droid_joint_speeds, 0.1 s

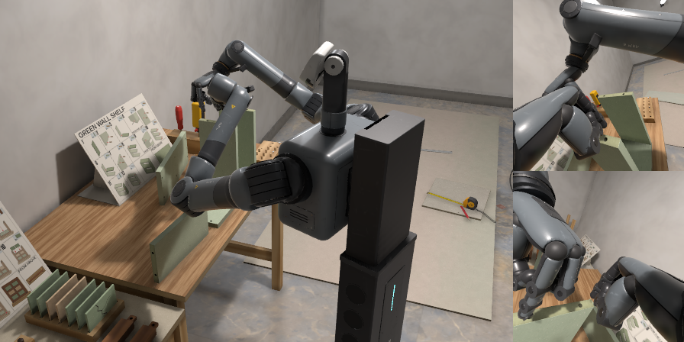R joints 62 41 -18 76 99 -87 -26, 651 -117 351, -11 33 -94, 37 89 27, 0, tips 24 44 81, 24 48 124, 6 44 75, -13 40 67. L joints 59 16 -39 109 35 -81 46, 555 -144 350, 11 -32 -94, -82 51 -27, 0, tips 23 -44 81, 23 -47 124, 6 -44 75, -13 -40 67. Torso joints 621. Base. Camera -660 1115 1092, 57 -66 -48, -76 -65 -1

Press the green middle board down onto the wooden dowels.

[-0.17, -0.04, 0.01, 0.12, 0.00, 0.07, -0.16, 1.00, 0.000, 0.000, 0.000, 0.000, 0.000, 0.000, 0.000, 0.000, 0.000, 0.000, 0.000, 0.000, -0.26, 0.12, -0.08, 0.29, -0.10, 0.07, -0.07, 1.00, 0.000, 0.000, 0.000, 0.000, 0.000, 0.000, 0.000, 0.000, 0.000, 0.000, 0.000, 0.000, -0.001, 0.000, 0.000, 0.00]
